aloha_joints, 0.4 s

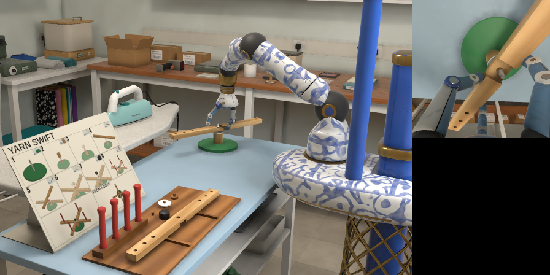R joints -5 54 -50 84 43 63 -26, 545 -225 868, -1 0 -100, 89 -46 0, 89, tips 0 -4 144, 65 41 145, -65 41 145. Torso joints 504. Base. Camera -321 1633 1465, 44 -85 -30, -89 -46 2
[-0.095, 0.935, -0.867, 1.472, 0.757, 1.096, -0.452, 0.63, 0.000, -0.004, 0.144, 0.065, 0.041, 0.145, -0.065, 0.041, 0.145, 0.504, 0.000, 0.000, 0.000]

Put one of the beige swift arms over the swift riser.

[-0.095, 0.939, -0.860, 1.482, 0.763, 1.083, -0.459, 0.52, 0.000, 0.008, 0.137, 0.062, 0.033, 0.146, -0.061, 0.033, 0.147, 0.504, 0.000, 0.000, 0.000]
